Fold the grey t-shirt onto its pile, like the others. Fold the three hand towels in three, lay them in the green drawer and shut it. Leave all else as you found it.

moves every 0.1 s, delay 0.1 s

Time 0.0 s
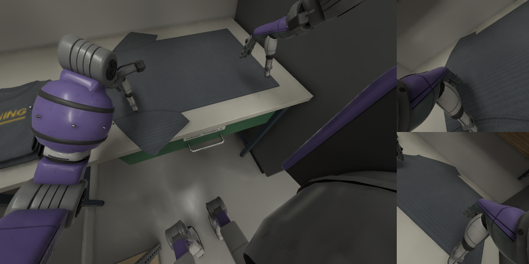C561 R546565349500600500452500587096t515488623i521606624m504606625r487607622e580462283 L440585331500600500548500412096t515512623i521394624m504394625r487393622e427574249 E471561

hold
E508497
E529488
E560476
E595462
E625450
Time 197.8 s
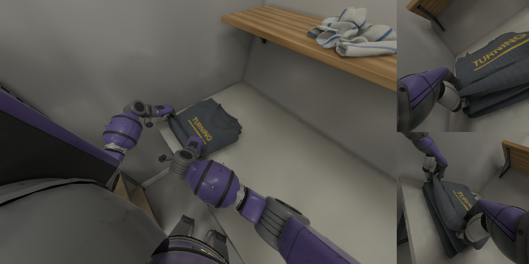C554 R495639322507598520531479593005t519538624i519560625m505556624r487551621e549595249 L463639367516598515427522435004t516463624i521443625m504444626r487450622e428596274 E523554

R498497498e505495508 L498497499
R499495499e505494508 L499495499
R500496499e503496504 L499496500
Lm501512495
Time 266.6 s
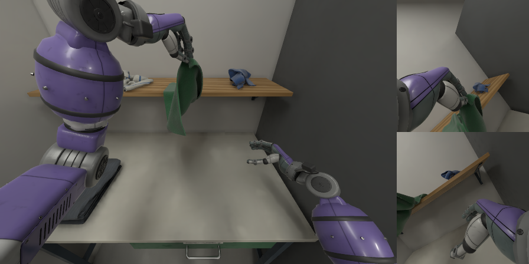C534 R554591345413529540537484591078t515500625i521593626m504593625r487594622e584605233 L493509351537575556459567438000t516457622i519442625m504443625r487449622e434556298 E500534

R492489502500504516500 L500505494
R492489502499504516500t500499500m500501500r501501500e479509501 L500505494
R492488502499503516500e478508501 L501505494501501499500
R493489502499503514500 L501505494
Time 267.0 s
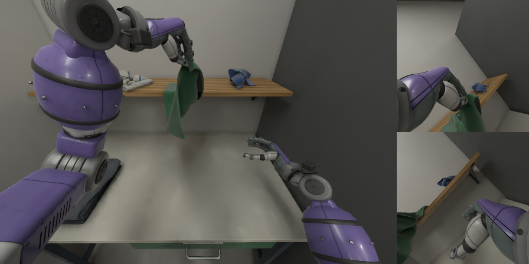C534 R550586346411510545545495589080t515499625i521594626m504594625r487594622e576608232 L493511348538574556459567439000t516457622i519442625m504443625r487449622e433559297 E500534

R495492502500502509500
R498498501500501504500 L500502498
R500500500
hold
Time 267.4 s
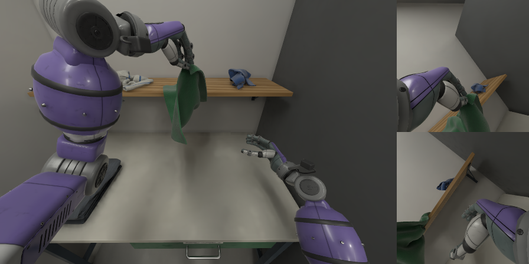C534 R549583347412500547547500588080t515499625i521594626m504594625r488595622e571610233 L493513347539573556459568439000t516457622i519442625m504443625r487449622e433561296 E500534

hold
hold
hold
hold
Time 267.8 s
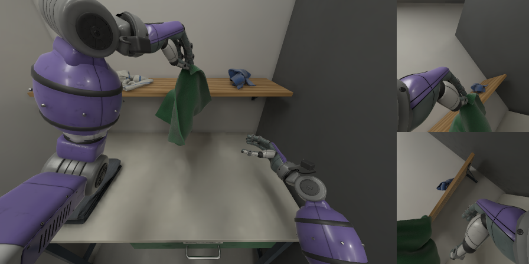C534 R549583347412500547547500588080t515499625i521594626m504594625r488595622e571610233 L493513347539573556459568439000t516457622i519442625m504443625r487449622e433561296 E500534

hold
hold
hold
hold
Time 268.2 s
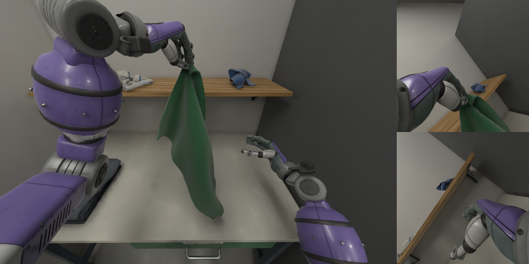C534 R549583347412500547547500588080t515499625i521594626m504594625r488595622e571610233 L493513347539573556459568439000t516457622i519442625m504443625r487449622e433561296 E500534

hold
hold
hold
hold
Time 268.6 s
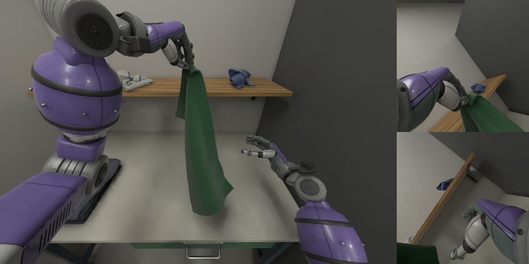C534 R549583347412500547547500588080t515499625i521594626m504594625r488595622e571610233 L493513347539573556459568439000t516457622i519442625m504443625r487449622e433561296 E500534

hold
hold
hold
hold
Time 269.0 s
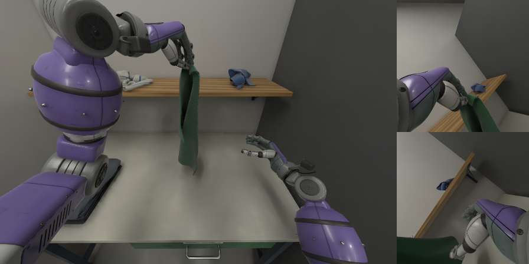C534 R549583347412500547547500588080t515499625i521594626m504594625r488595622e571610233 L493513347539573556459568439000t516457622i519442625m504443625r487449622e433561296 E500534

hold
hold
hold
hold
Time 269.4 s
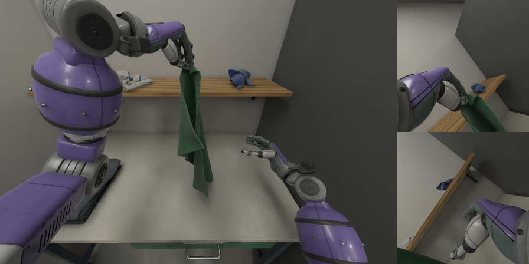C534 R549583347412500547547500588080t515499625i521594626m504594625r488595622e571610233 L493513347539573556459568439000t516457622i519442625m504443625r487449622e433561296 E500534

hold
hold
hold
hold
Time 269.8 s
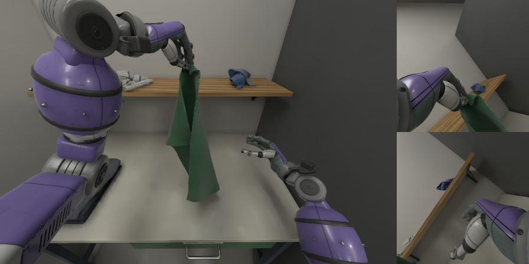C534 R549583347412500547547500588080t515499625i521594626m504594625r488595622e571610233 L493513347539573556459568439000t516457622i519442625m504443625r487449622e433561296 E500534

hold
hold
hold
hold
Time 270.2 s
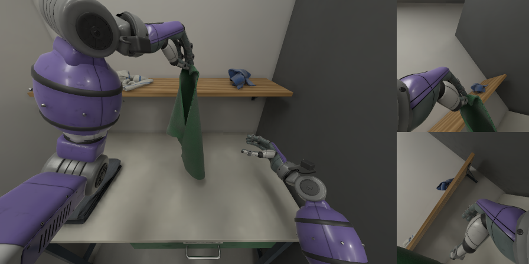C534 R549583347412500547547500588080t515499625i521594626m504594625r488595622e571610233 L493513347539573556459568439000t516457622i519442625m504443625r487449622e433561296 E500534

hold
hold
hold
hold
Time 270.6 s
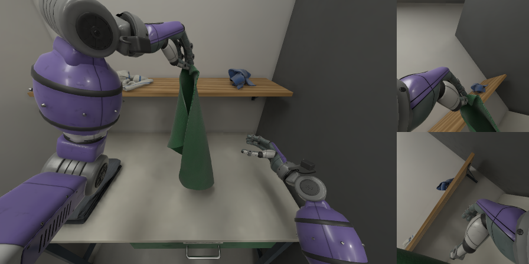C534 R549583347412500547547500588080t515499625i521594626m504594625r488595622e571610233 L493513347539573556459568439000t516457622i519442625m504443625r487449622e433561296 E500534

hold
hold
hold
hold
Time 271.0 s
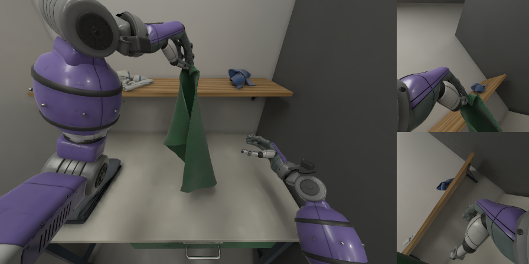C534 R549583347412500547547500588080t515499625i521594626m504594625r488595622e571610233 L493513347539573556459568439000t516457622i519442625m504443625r487449622e433561296 E500534

hold
hold
hold
hold
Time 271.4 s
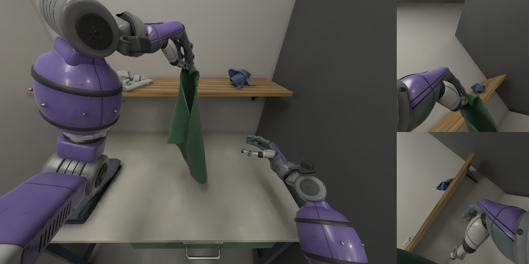C534 R549583347412500547547500588080t515499625i521594626m504594625r488595622e571610233 L493513347539573556459568439000t516457622i519442625m504443625r487449622e433561296 E500534

hold
hold
hold
hold
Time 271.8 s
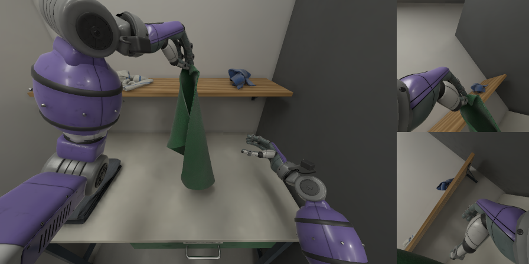C534 R549583347412500547547500588080t515499625i521594626m504594625r488595622e571610233 L493513347539573556459568439000t516457622i519442625m504443625r487449622e433561296 E500534

hold
hold
hold
hold
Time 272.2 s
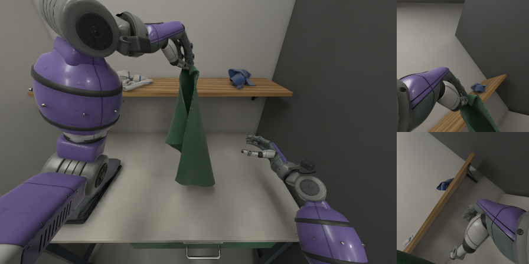C534 R549583347412500547547500588080t515499625i521594626m504594625r488595622e571610233 L493513347539573556459568439000t516457622i519442625m504443625r487449622e433561296 E500534

hold
hold
hold
hold
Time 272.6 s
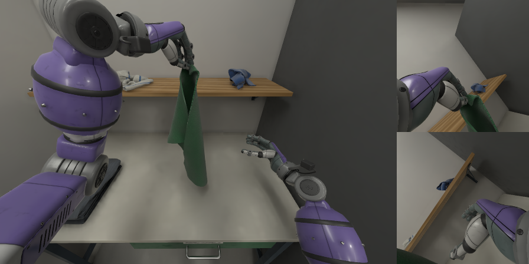C534 R549583347412500547547500588080t515499625i521594626m504594625r488595622e571610233 L493513347539573556459568439000t516457622i519442625m504443625r487449622e433561296 E500534

hold
hold
hold
hold
